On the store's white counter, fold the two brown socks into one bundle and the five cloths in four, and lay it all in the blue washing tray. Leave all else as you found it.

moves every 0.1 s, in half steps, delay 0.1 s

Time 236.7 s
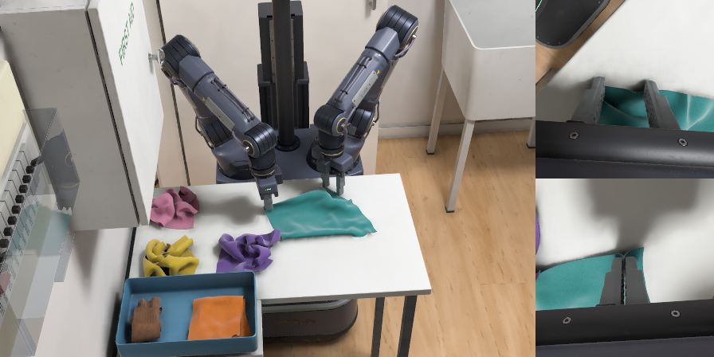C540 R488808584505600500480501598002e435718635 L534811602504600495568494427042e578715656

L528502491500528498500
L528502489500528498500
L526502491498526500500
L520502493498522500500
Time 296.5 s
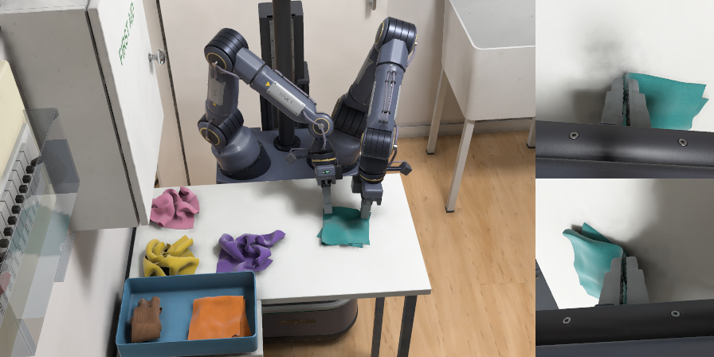C540 R528806575505584447499554584003e464716637 L552807573490599494503495400004e576717646

R495440476512500498500 L497440484482500501500
R491438472510500500500 L493438478486500504500
R485436465508500502500 L487434470488500504500
R481432461508500502500 L483432465488498502500
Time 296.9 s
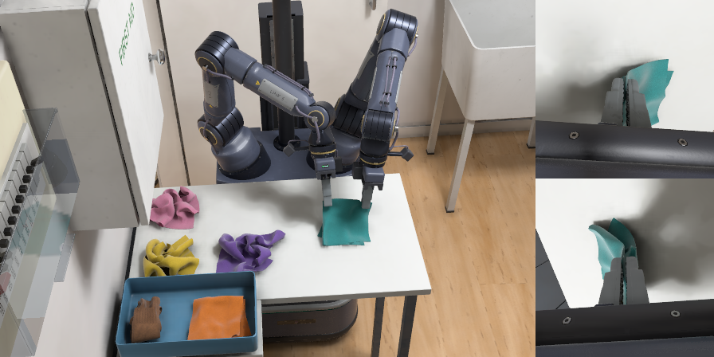C540 R527793570506589455499545589003e459717634 L551795570489598482504482402004e578715653

R479436459 L479436461488498502500
R475442457502502502500 L475442459486500504500
R468448453 L467448457486500504500
R460454453500502504500 L461454455484500503500
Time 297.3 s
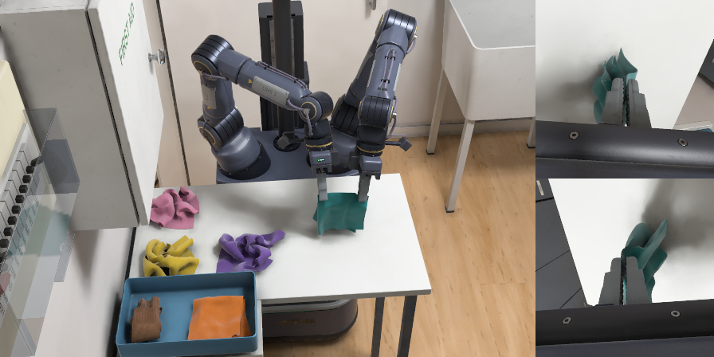C540 R523780561505591459499541591003e457718631 L547782561487595473505474404004e577715652

R452460450 L452458450484500503500
R448464450498500504500 L448462450484498503500
R450468454496500504500 L450466454484498501500
R459474465 L461472463486500502500
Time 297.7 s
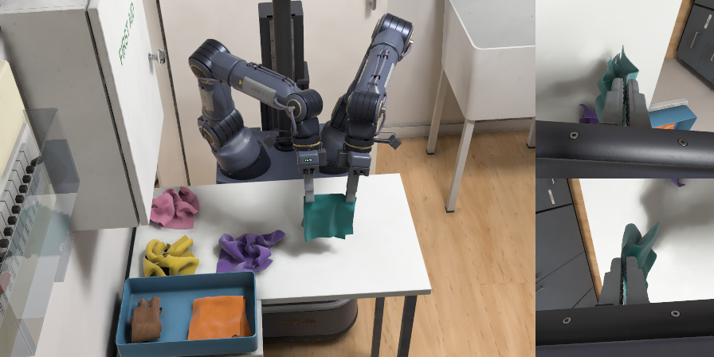C540 R513771550502591459498541591003e455719628 L537773550485592463506463407004e573716646

R475482481 L477484479
R490492494 L492494494
L500498502
hold
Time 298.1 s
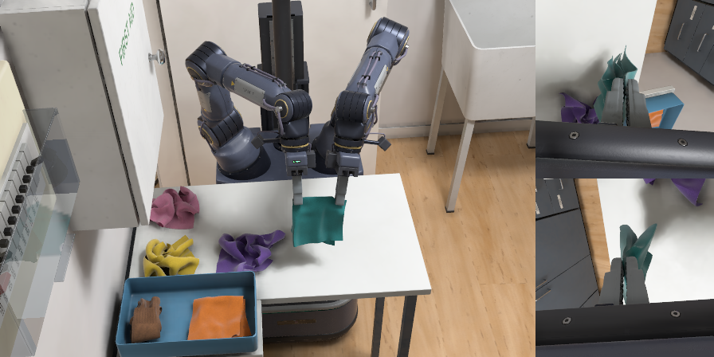C540 R508767545502591458498543590003e454719627 L532769545484589458506458409004e571716643

hold
hold
R500500502
hold
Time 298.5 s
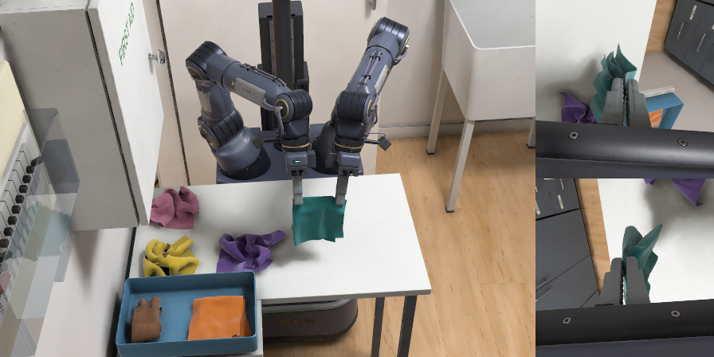C540 R508767545502590457498543590003e454719627 L532769545484589458506458409004e571716643

R500500502
hold
hold
hold
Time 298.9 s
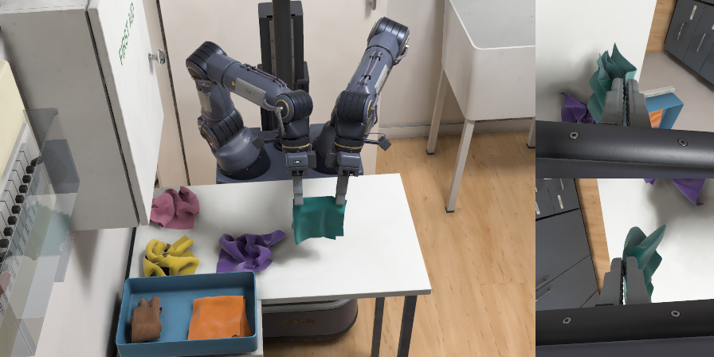C540 R508768545502590457498543590003e454719627 L532769545484589458506458409004e571716643

hold
hold
hold
hold
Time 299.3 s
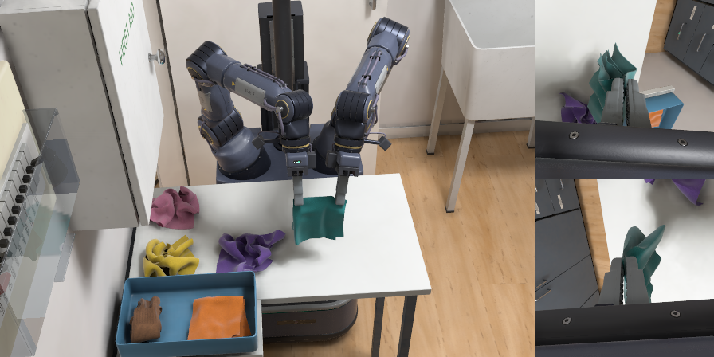C540 R508768545502590457498543590003e454719627 L532769545484589458506458409004e571716643

hold
hold
hold
hold
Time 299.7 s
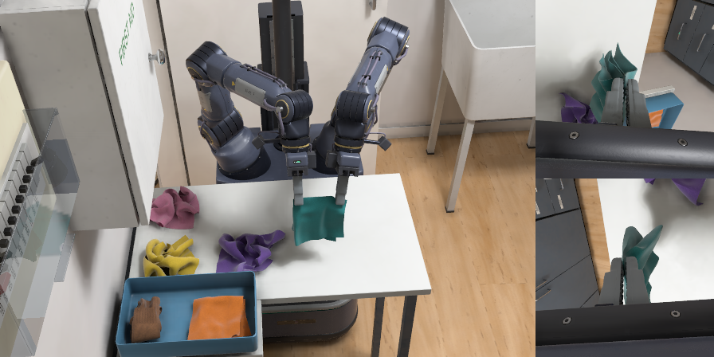C540 R508768545502590457498543590003e454719627 L532769545484589458506458409004e571716643

hold
R475496483494500502500 L475496483492498500500
R449494464486500502500 L449492462484498499500
R428494452480502499500 L428490448480498501500
